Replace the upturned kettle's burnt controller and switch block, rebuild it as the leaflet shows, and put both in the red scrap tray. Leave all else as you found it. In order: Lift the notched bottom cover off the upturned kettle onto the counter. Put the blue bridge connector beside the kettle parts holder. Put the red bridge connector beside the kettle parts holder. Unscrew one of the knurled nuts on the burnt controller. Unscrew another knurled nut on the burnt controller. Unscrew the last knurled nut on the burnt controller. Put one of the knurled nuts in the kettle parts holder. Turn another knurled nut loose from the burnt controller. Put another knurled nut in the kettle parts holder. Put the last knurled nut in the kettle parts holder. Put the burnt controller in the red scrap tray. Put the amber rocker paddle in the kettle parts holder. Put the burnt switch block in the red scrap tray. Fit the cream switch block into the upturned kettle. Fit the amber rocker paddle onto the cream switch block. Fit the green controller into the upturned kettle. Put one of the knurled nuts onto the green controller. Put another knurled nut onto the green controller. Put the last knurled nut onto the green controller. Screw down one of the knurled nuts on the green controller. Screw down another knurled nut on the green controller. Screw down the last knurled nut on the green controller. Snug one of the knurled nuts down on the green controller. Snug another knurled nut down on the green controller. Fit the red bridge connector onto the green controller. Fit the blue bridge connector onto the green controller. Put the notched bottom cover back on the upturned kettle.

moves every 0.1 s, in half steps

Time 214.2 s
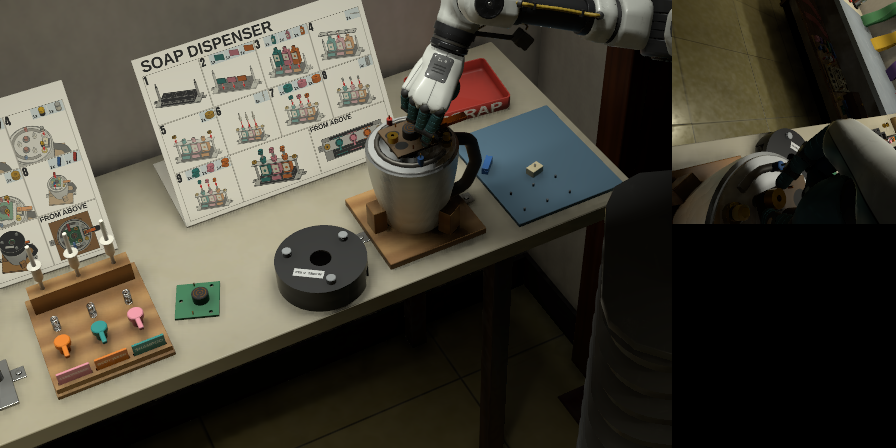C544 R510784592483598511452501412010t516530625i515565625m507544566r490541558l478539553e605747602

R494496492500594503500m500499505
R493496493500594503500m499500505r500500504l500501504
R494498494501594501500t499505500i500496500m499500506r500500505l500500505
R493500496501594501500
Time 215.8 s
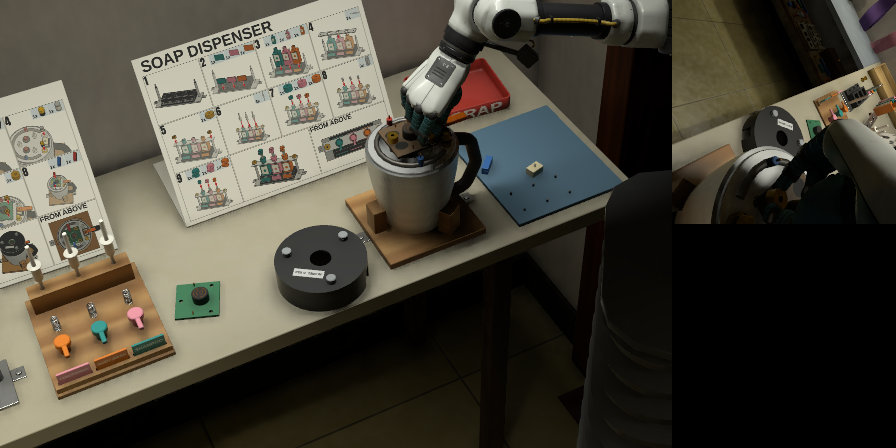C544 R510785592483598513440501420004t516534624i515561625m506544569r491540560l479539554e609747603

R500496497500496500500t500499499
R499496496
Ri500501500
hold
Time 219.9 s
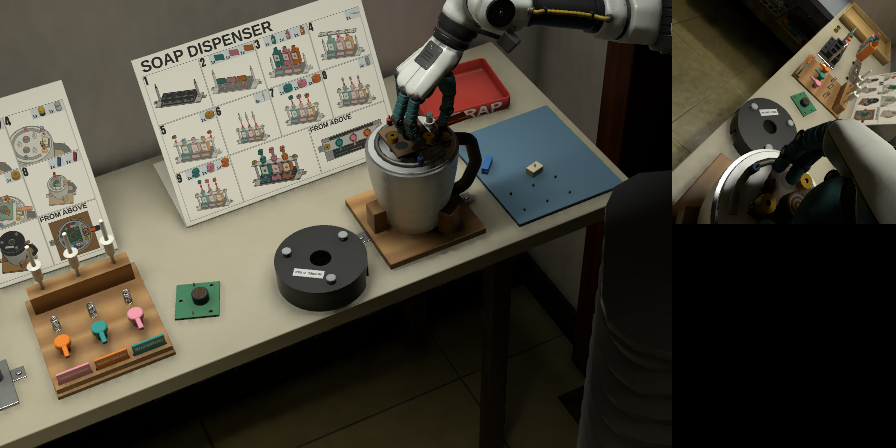C544 R509780592500600500416500446038t515521625i524576626m506573625r490540566l478539560e606746603

R500498497t500503500i500494500m500495500
Ri500497500m500499500
Rt500505499i499497499m500497499r500500499l501500499
Rt500502499i500497499m500499499r500500501l501500500
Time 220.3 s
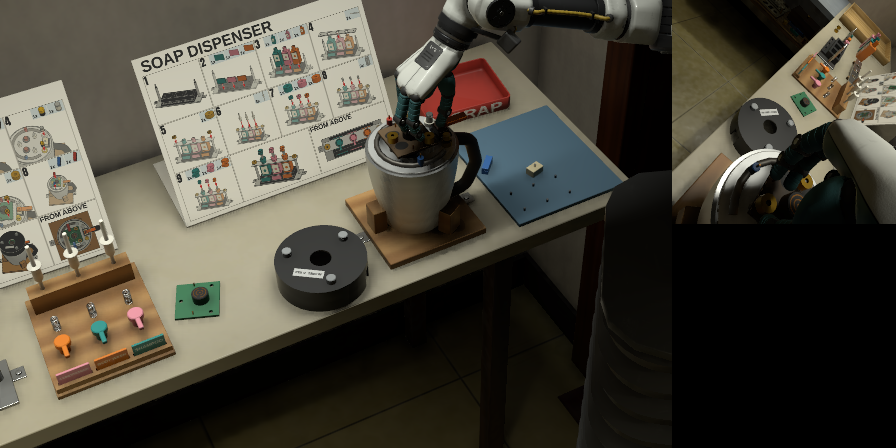C544 R509780592500600500416500446028t515526625i524569626m506568625r490540566l478539560e606746603

Rt500507498i499495499m500496499r500500499l500500499
Rt499500500i500500501m500500501r500500501l500500501
Rt500505499i500498500m500498500r500500499l500500499
Rt500497501i500501500m500501500
Rm500501500r500500501l501500500
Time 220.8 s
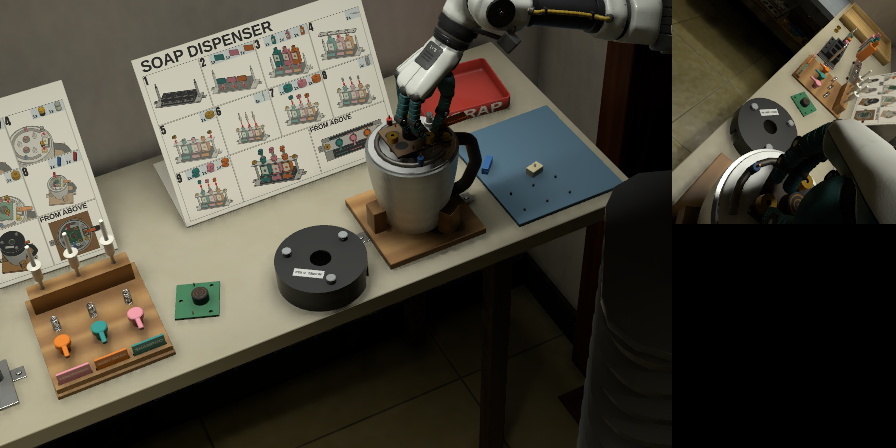C544 R509780592500600500416500446020t515530624i523565625m506565625r490540565l479539559e606746603

Ri500501500r500500501l500500501
R499500496
R499508496
R501516496
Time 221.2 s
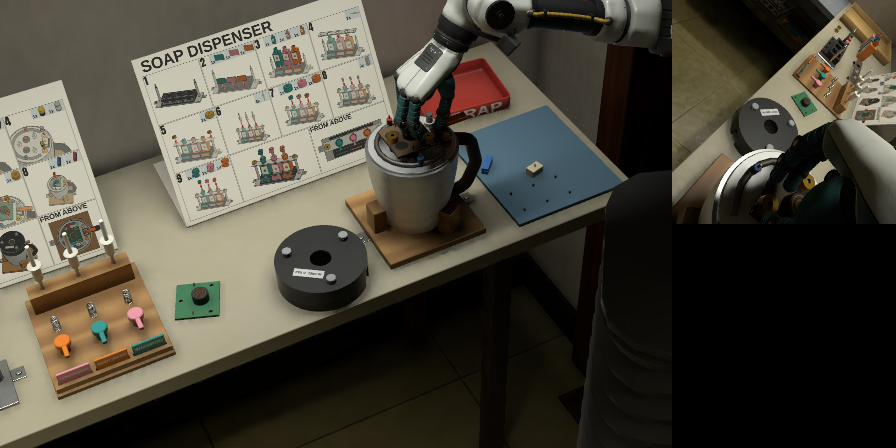C544 R509781592500600500416500446024t515527624i523566625m506566625r490540566l478539560e606747602

R503518497
R500514497
R499510499
R499506499t500505500i500496500m500495500
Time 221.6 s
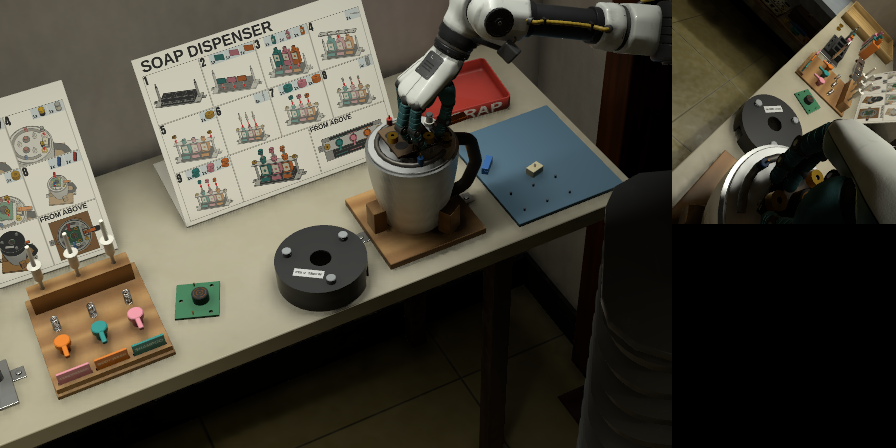C544 R509785592500600500416500446024t515528624i523566625m506566625r490540566l478539560e606750601

hold
Rt500505500i500496500m500495500
R500498497t500504500i500496500m500495500
Rt500499500i500496500m500496500
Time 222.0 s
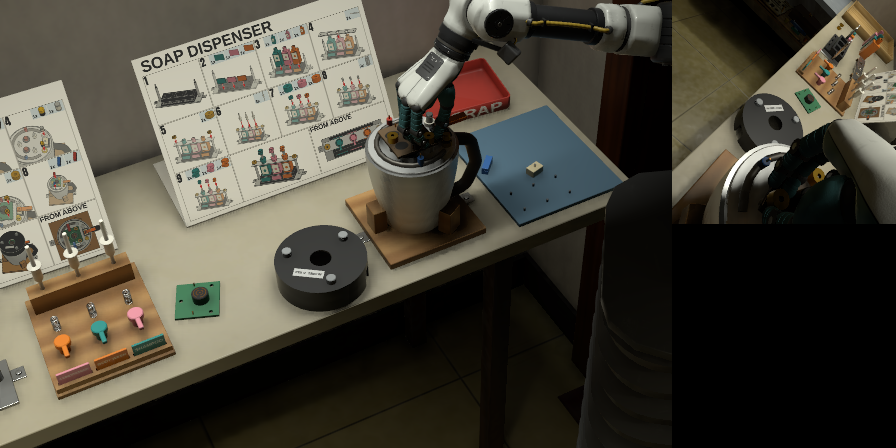C544 R509785592500600500416500446014t515532625i524561625m506560625r490540566l478539560e606750600

Rt500502500i500499500m500499500
Rt502518493i499493497m499493496r500500498l501500498
Rt503531487i498488495m499487493r500500497
R500498497500498500500t503530487l501500497
R497496497500492500500t503531485i498488495m499485492r500500497l501500497
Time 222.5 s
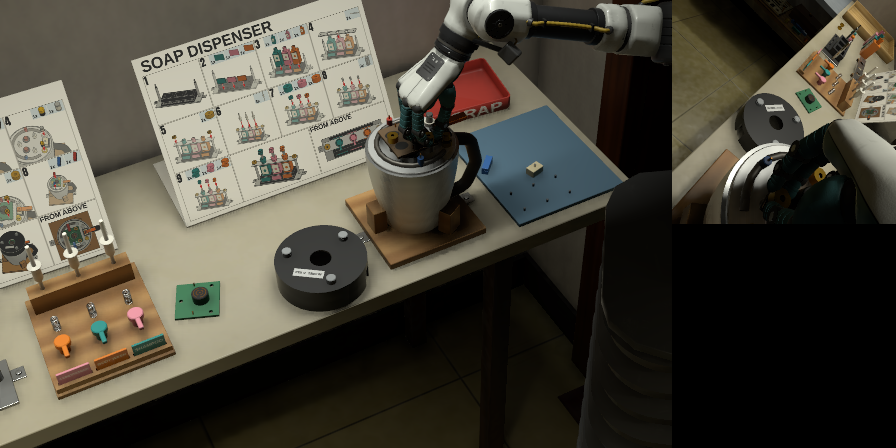C544 R510785592500600500416501445007t517536623i523556624m506559625r490540564l479539558e606750600

R497496497500480500500t502531484m499484491r500500497
R496496499500460500500t501529486i498490496m500485492r500500497l500500498
R496496499500444500500t499530484i498489495m501483491r500500497l500500498
R494496497500436500500t498531483i497488494m501482490l500500498
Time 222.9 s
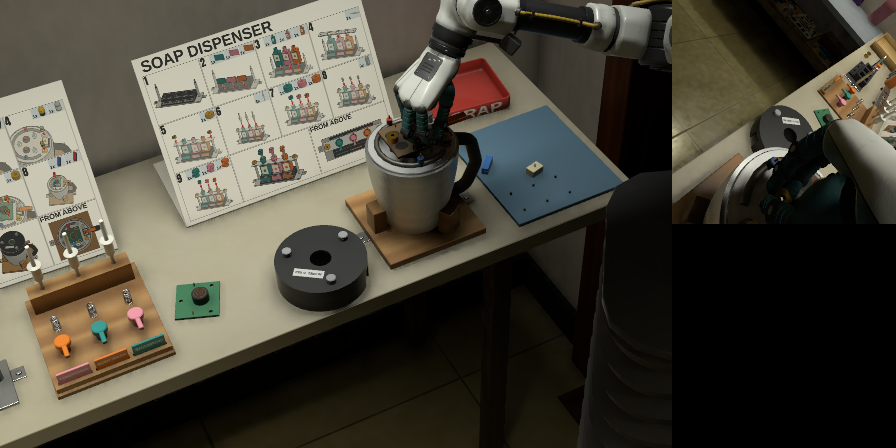C544 R510785592501600501432501427003t521538622i524555623m505559624r490540561l479539555e600752599

R494496497500434500500t497530485i497489495m500483491r500501497l500501498
R496494496500434500500t496528485l500501498
R497494497500442500500t494528486i498490496m500485492
R497490497500464500500t493526487i499491496m499487493r499501498l500501499
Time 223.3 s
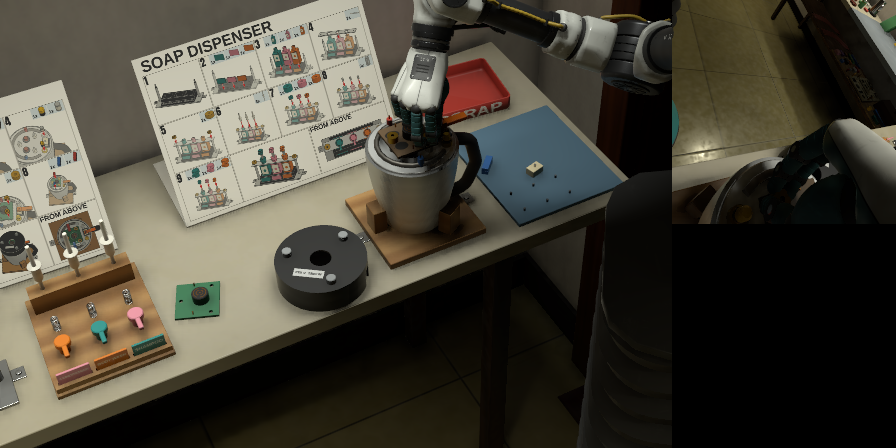C544 R510785592500600501470501405004t521538623i523555623m506558624r490541558l479540552e587755594

R497488497t493525488i499492496m499488494l500501499
R496488496t492524489i499492497
Rt492522490i498493497m500486493r500502499l500501499
Rt492522490
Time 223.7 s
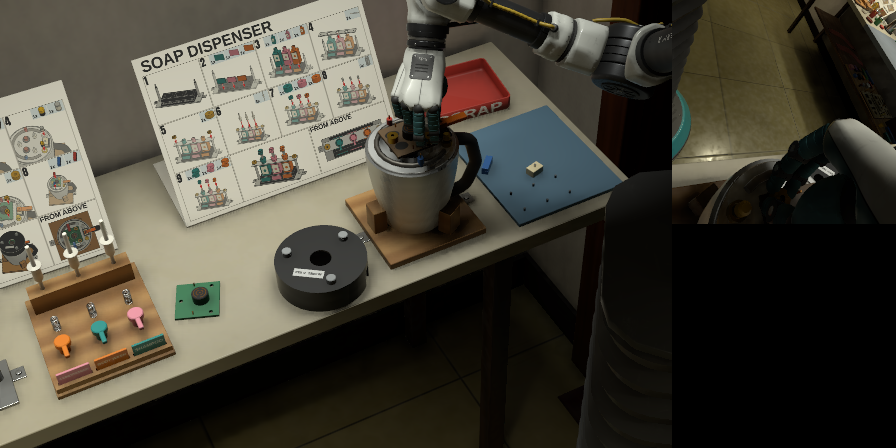C544 R510785593501600501475501403005t519537623i524555623m506559625r490542556l478541551e585756593

Rt492522490i498494498m499486493
Rt495520492i499495498m499488494
Rt497509496i500498499m500494497
R494492494499502501500t501500500i500501500m501500500
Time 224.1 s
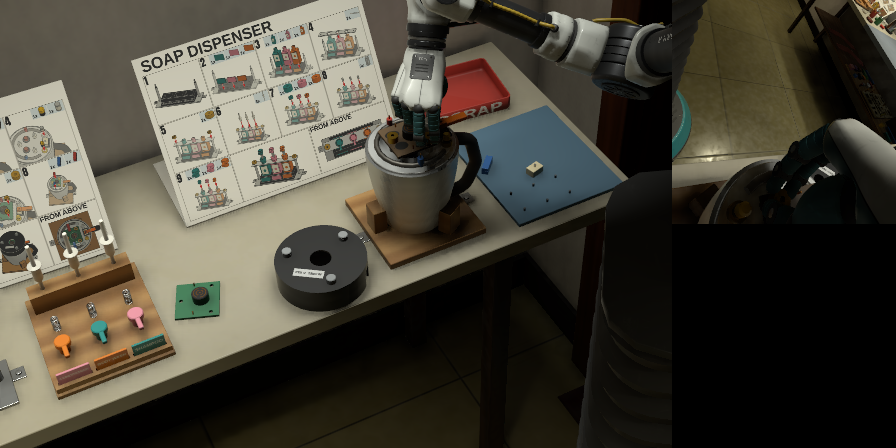C544 R510785592501600501475501403006t518536623i524555623m506560625r490543556l478542551e585756593

R496492496500530500500t500498500i500503500m501503500
R496492496501570501500t500497500i500505500m500505500
R497494497501598501500t498494500i500508501m500507500r500498503l500499501
R500496497499602501500t496494500i500510501m500504500r500499504l501498505
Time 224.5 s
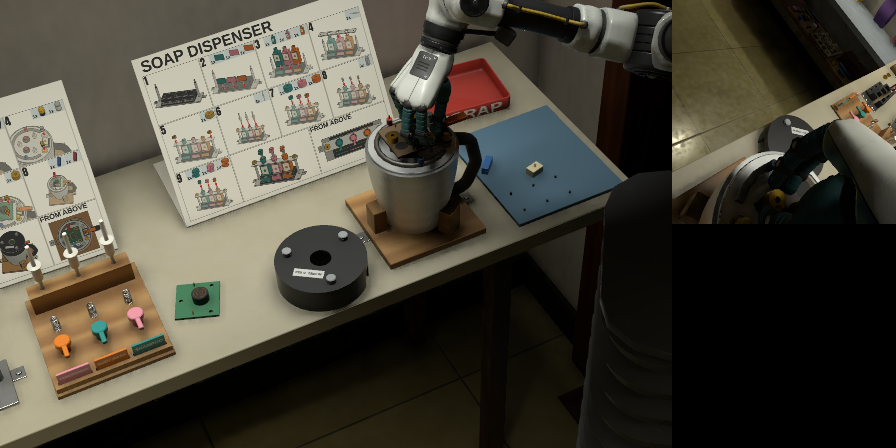C544 R509784592501600501432502426019t518530624i524562624m506565625r490542557l478541551e597752598

R501498496499576501500t496495500i500506501r500498507l500499504
R501502496500538503500t497501500i500502501l501498507
Rt499505501i500491501m500496501r500499506
R497502497500502500500t500505500m500496500
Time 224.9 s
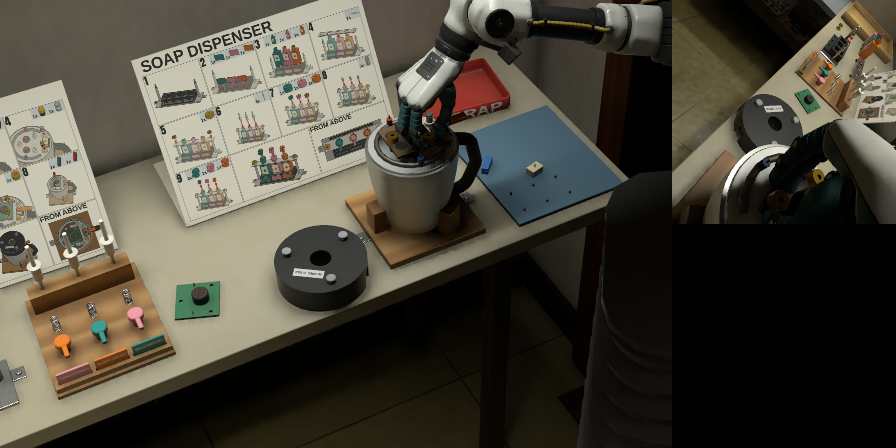C544 R509785592500600500416500446019t515530625i524563626m506564625r490540565l479539559e606750601

Rt500505500i500494500m500495500
Rt500501500i500497500m500495500
Rt500506499i500497499m500498499
Rt502518494i498490497m500493497r500500498l500501498
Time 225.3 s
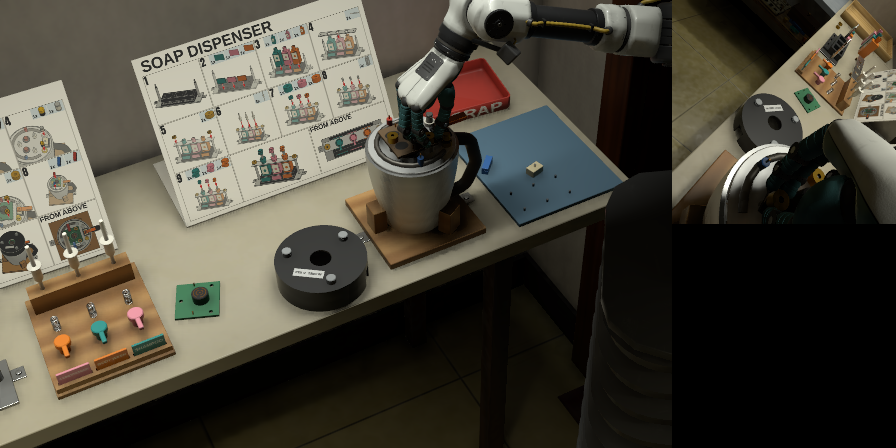C544 R509785592500600500416500446012t515532625i524557625m506560625r490540566l479539559e606750600

Rt504532486i497484493m499487493r500500497l501500497
Rt504536482i497483492m499485492
R497496497500494500500t503533484i497485493r500500497l501501497
R496496499501486501500m500484492r500500497l501500497
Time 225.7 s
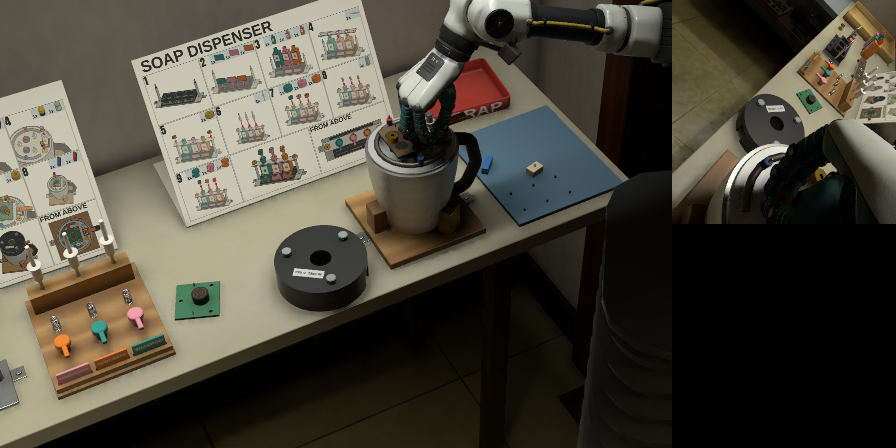C544 R510785592501600500417501444003t519537623i524552623m506559624r490540562l479539556e606750600

R496496499500470500500t499528487i496490496
R497496500500452500500t498526488i497490496m499486493r500500497l500500498
R497496500500440500500t497524490i498492497m497488495l500500498
R497496500500436500500t497520492i499495498m498490496r500501497l500501498
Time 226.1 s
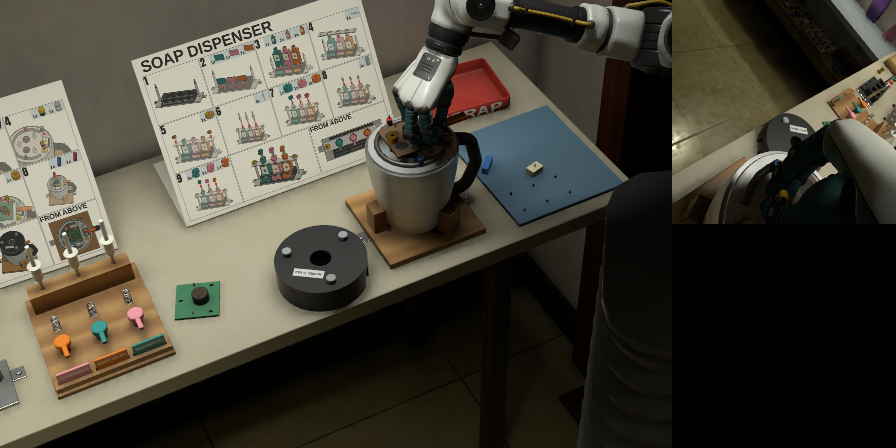C544 R510785592501600500440501420004t519537623i523552624m506559625r490540559l479539553e599752599

R494496500500436500500t496515494i499496498m500492496
R494498500500434500500t495512496i499497499m500493497l500501499
R494494497500448500500t494510496i499498499m500494497r499501499
R494490497t494511496i499497499m499492496l500501499
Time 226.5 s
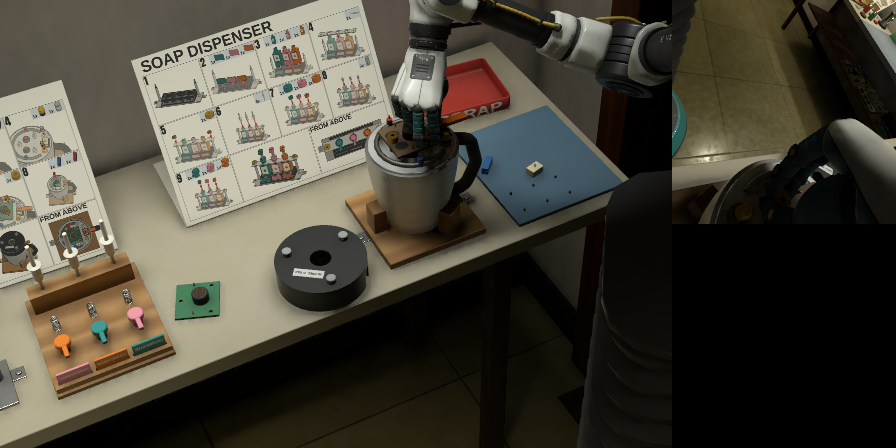C544 R510785592501600500474500403006t518536624i523553624m506560625r490541557l479541552e586755594

R494488497501492501500t494513495r500501499
Rt495516494i499495498m500490495r500501499l500501499
Rt495519492i498493497m500489494
Rt496520492m500488494r500501499
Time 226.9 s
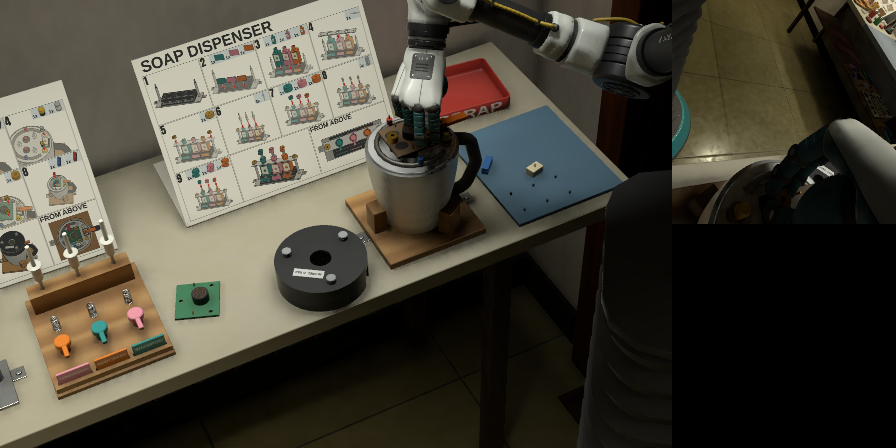C544 R510784592500600501475501403005t516536624i523553624m506560625r490542556l478542551e585756593

Rm499487494
Rt497522491i499494498m499486494
R494490497
R494484497
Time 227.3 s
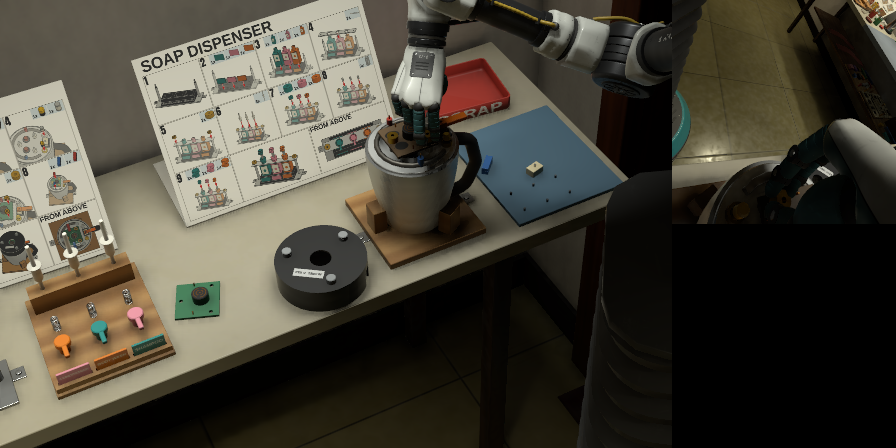C544 R510783592500600501475501403005t515536624i523551624m506560625r490543556l478542550e585755594

R494478497t497519492i499496498
R496478496t497517494i499498499m500489495
R500484497t498511497i500502501m500490496
Rt499507498i501504502m500492496
